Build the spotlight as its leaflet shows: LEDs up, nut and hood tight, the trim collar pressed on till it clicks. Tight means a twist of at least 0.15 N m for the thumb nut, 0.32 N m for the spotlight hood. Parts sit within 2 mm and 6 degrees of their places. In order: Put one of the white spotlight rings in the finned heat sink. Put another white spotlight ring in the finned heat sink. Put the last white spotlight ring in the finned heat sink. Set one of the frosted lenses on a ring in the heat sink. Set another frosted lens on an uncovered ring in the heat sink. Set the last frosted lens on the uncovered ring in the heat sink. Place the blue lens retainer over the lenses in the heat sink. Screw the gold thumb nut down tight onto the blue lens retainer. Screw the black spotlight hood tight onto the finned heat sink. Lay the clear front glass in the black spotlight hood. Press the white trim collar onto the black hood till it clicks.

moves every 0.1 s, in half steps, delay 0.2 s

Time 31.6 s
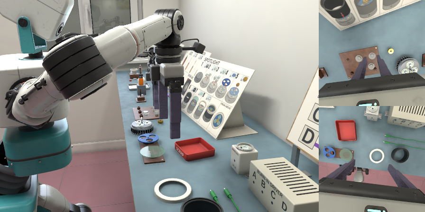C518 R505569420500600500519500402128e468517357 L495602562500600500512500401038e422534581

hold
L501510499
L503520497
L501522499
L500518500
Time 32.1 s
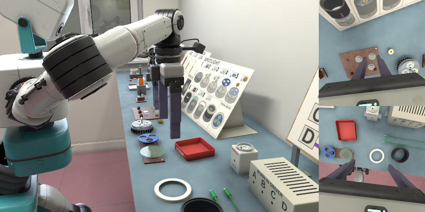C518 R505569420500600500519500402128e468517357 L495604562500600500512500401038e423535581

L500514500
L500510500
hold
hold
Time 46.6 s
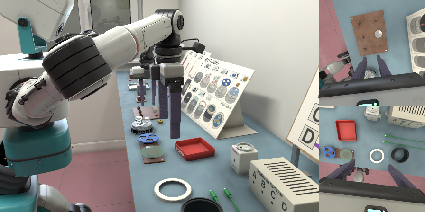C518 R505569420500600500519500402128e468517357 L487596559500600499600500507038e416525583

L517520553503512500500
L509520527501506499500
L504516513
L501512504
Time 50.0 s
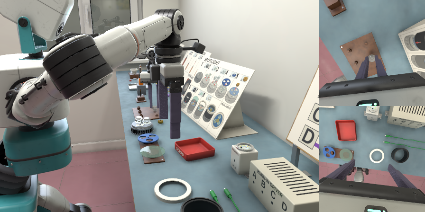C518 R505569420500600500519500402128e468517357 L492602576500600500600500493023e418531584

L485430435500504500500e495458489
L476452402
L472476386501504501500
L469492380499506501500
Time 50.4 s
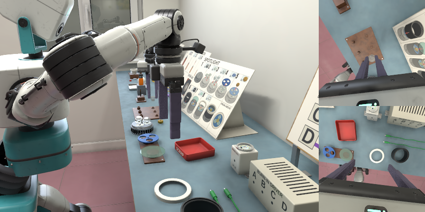C518 R505569420500600500519500402128e468517357 L489589562501600500600499491023e416523582

L469500378499506501500
L469500378499504501500e525478471
L470500379499504501500e529478464
L472502386497504500500e531482463
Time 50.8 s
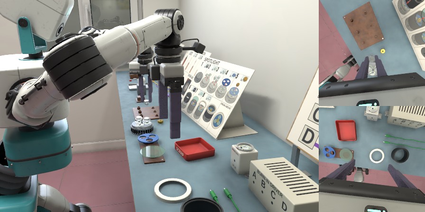C518 R505569421500600500519500402128e468517357 L482588536500600501599500487023e420519577

L478510413e528490468
L486516442497502500500
L494518470
L500518492
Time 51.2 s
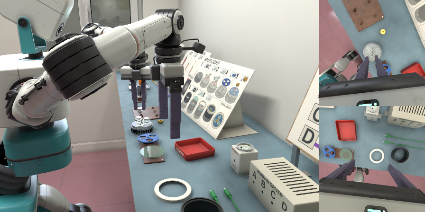C518 R505569420500600500519500402128e468517357 L477590516500600501599500485023e426516570

L500514503
L501508504
hold
hold
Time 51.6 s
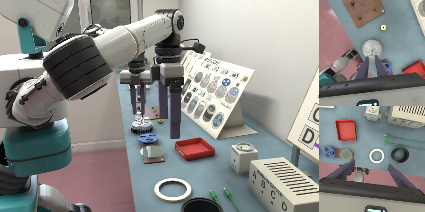C518 R505569421500600500519500402128e468517357 L477593515500600500599500485023e427517570

hold
L500512500
L501524501
L500528503
L499524501
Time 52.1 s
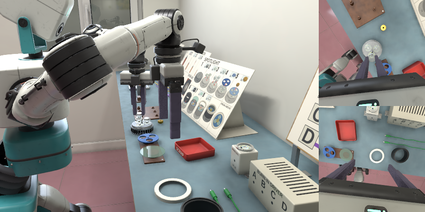C518 R505569420500600500519500402128e468517357 L478595515500600500599500485023e427518570

L500520500
L500516500
L500510500
L500508500
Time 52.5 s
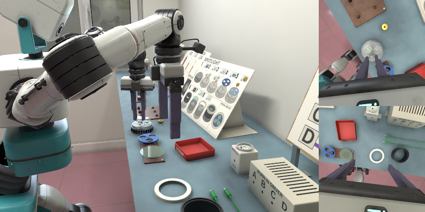C518 R505569420500600500519500402128e468517357 L478600515500600500599500485023e428521571

hold
hold
L500502500500500500510
hold
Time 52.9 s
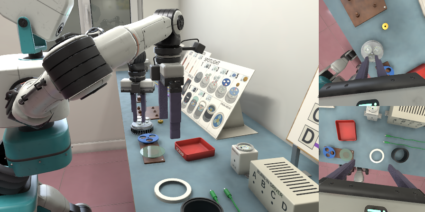C518 R505569420500600500519500402128e468517357 L478601515500600500599500485023e428521571

hold
hold
hold
hold
hold
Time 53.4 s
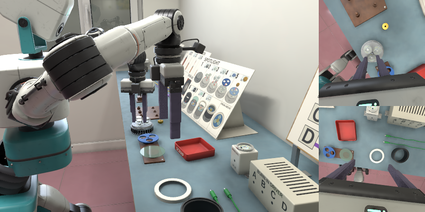C518 R505569420500600500519500402128e468517357 L478601515500600500599500485033e428521571

hold
L500484500500500500540
L503470494500500500540
L511470468500500500540
L521478435500500500540e535484447
L531492407501500501533e550488422
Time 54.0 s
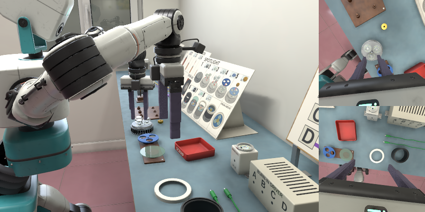C518 R505569421500600500519500402128e468517357 L479596510500600500599500485074e429519569

L535506395e557500409
L529518412
L523524443
L512524475
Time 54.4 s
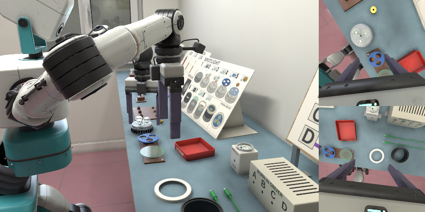C518 R505569420500600500519500402128e468516357 L485597492499600501599501485096e441519551

L506520497
L501514504
L501508504
hold
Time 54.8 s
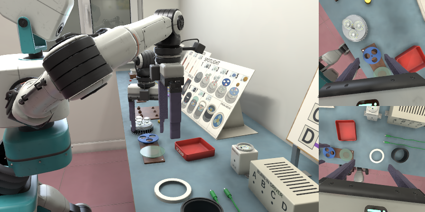C518 R505569421500600500519500402128e468517357 L487602489500600500599501485096e443521548

hold
hold
L500512500
L500522500
L501526499
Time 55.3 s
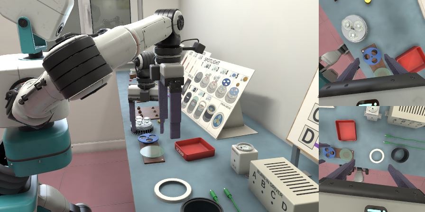C518 R505569420500600500519500402128e468517357 L487602489500600500599500485096e443522548

L501524499
L500520500
L500514500
L500510500
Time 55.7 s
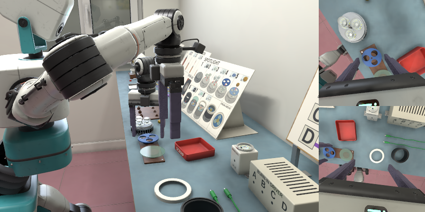C518 R505569420500600500519500402128e468517357 L487608489500600500599500485096e444524548

L500506500
L500504500
hold
L500500500500500500476
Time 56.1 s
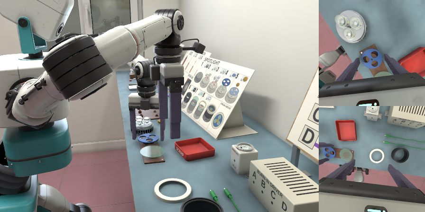C518 R505569420500600500519500402128e468517357 L487610489500600500599500485096e444525548

hold
hold
hold
hold
hold
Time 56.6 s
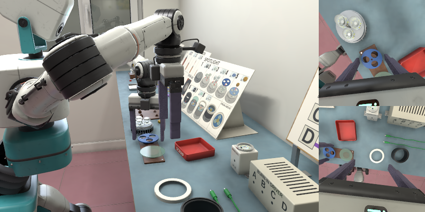C518 R505569420500600500519500402128e468517357 L487610489500600500599500485079e444525548

hold
L500500500500500500491
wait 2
L500486500500502500500
L500470503500506500500
L497444514500518500500
L492426530500532500500
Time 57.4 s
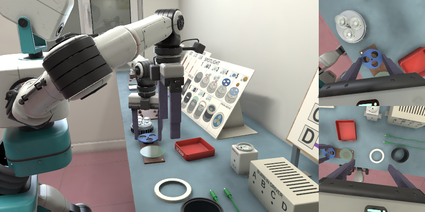C518 R505569420500600500519500402128e468517357 L487608489500600500599500483078e444524549

L482436559500546500500e463474551
L472458587499556501500e453486572
L469480601499556501500
L471496600501552501500
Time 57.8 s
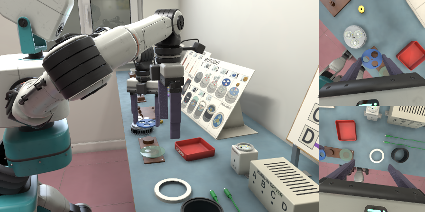C518 R505569420500600500519500402128e468517357 L484594499501600500590499456078e436519560

L481510576501538501500
L492518549501522501500
L498520524
L501518510503502500500
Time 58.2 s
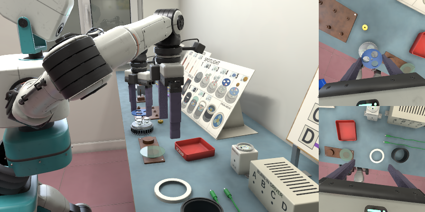C518 R505569421500600500519500402128e468517357 L479594519500600499569499428078e427523573

L504512504
hold
L500502500
hold
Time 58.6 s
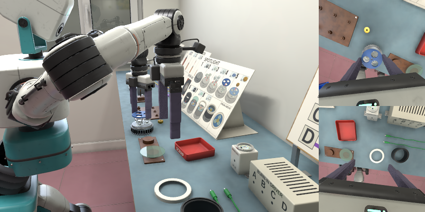C518 R505569420500600500519500402128e468517357 L480597520500600500569500427078e427524574

L500500500
hold
L500502500
L500510500500502500500
L500520500
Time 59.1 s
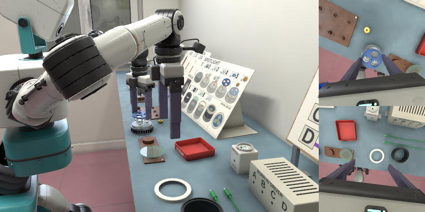C518 R505569420500600500519500402128e468517357 L480597520500600500569500427078e427524574

L501522499
L501518499
L500512500
L500508500
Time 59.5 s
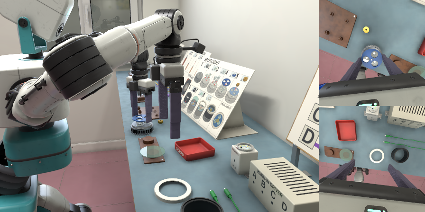C518 R505569420500600500519500402128e468517357 L480602520500600500568500427078e428526574

L500504500
hold
hold
L500502500499500501512
hold
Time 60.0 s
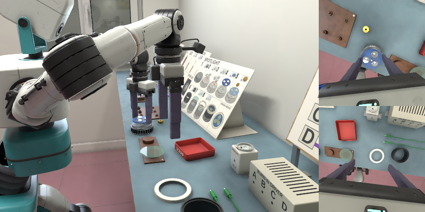C518 R505569420500600500519500402128e468517357 L480602520500600500568500427078e428527574

hold
hold
hold
hold
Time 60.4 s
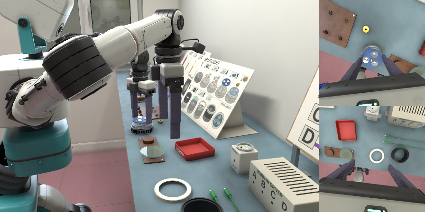C518 R505569420500600500519500402128e468517357 L480603520500600500568500427090e428527574

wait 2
L500488500
L501474501500498500460
L508466509500486500460
L519468517500468500460e494476494
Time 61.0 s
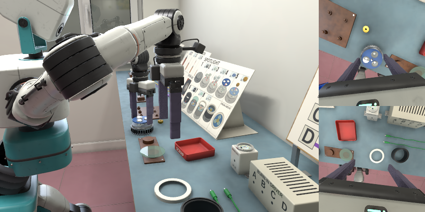C518 R505569420500600500519500402128e468517357 L480601520500600500568500427090e428526574

L535484531500444500500e499484493
L544500541501424499473
L547510544500414500500
L547514544500410500500
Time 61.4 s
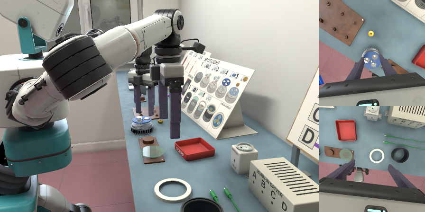C518 R505569420500600500519500402128e468517357 L485596526500600500588500453050e427523573

L547516544501414499500
L544518544501422499500
L532520536501440499500
L519524526501462499500
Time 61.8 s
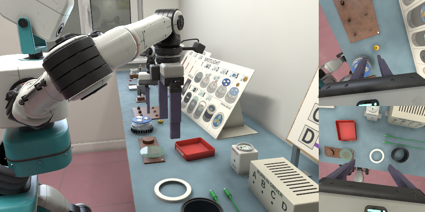C518 R505569420500600500519500402128e468517357 L496599535499600500598501517042e431525570

L510520516500482497500
L501516507e498502504
L498510504500500500500e499498501
L499506501
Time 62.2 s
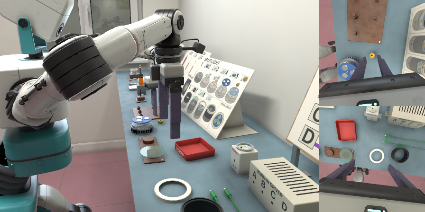C518 R505569420500600500519500402128e468517357 L499604541500600500591500542042e431527571

hold
hold
hold
L500510500
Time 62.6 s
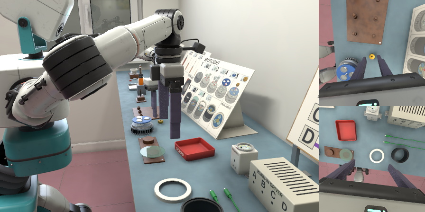C518 R505569420500600500519500402128e468517357 L499605541500600500591500542042e431527571

L500520500
L500524500
L500520500
L500516500
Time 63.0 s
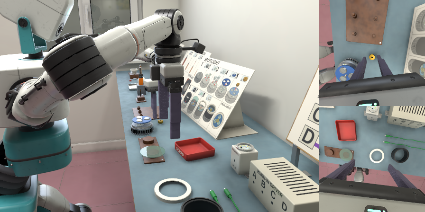C518 R505569420500600500519500402128e468517357 L499608541500600500591500542042e431529571

L501512501
L500510500
L500506500
L500502500
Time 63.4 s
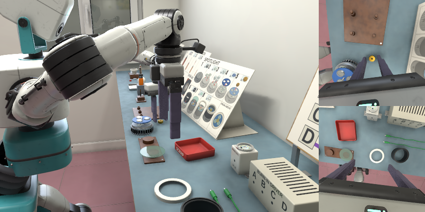C518 R505569420500600500519500402128e468517357 L499611541500600500591500542042e432530571

hold
L500500500500500500471
hold
hold
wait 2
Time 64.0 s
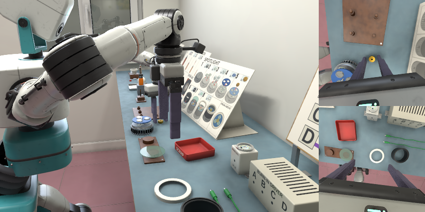C518 R505569420500600500519500402128e468517357 L499612541500600500591500542038e432530571

hold
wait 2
L501488499500496500500
L501474499500486500500
L499460499500458500500
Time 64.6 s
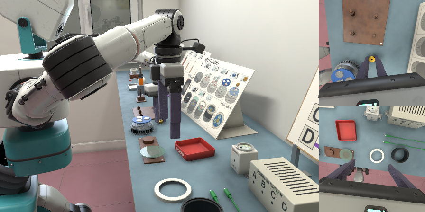C518 R505569420500600500519500402128e468517357 L499612541500600500591500542023e432530571

L496454498500430500500
L493452496500414500500e492462491
L492454494500406500500e490460490
L490458490500406500500e490462490
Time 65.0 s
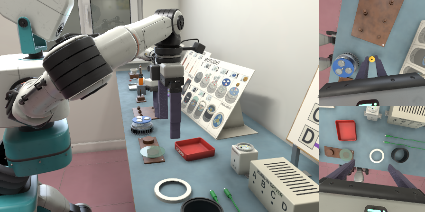C518 R505569420500600500519500402128e468517357 L499603540500600500568500574023e430524570

L488464487501408501500
L485470484501410501500
L481476483500412500500
L478482480500414500500
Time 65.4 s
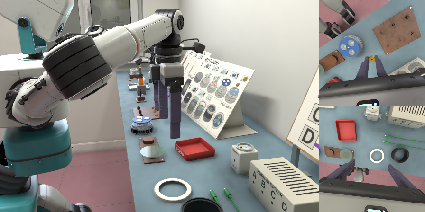C518 R505569421500600500519500402128e468517357 L496594538500600500503500600023e428516568

L476486478500414500500
L474490475500410500500e485466487
L472494474499406501500e485464484
L471498472499404501500
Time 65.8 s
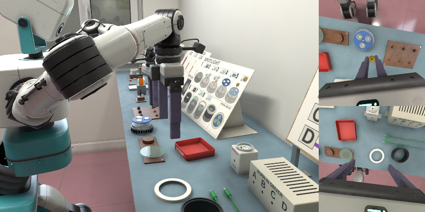C518 R505569420500600500519500402128e468517357 L491590533500600500440500580023e425509566

L470500471500404500500
L467502468500406500500
L467506465500410500500
L474510472500428500500
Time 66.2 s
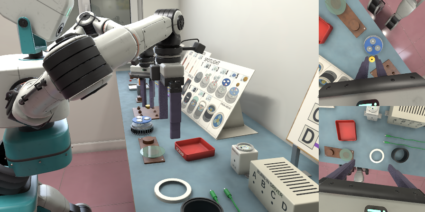C518 R505569420500600500519500402128e468517357 L484590526500600500401500510023e421501562

L484514480499450501500
L493514487499472501500
L497514491500488500500
L500510494
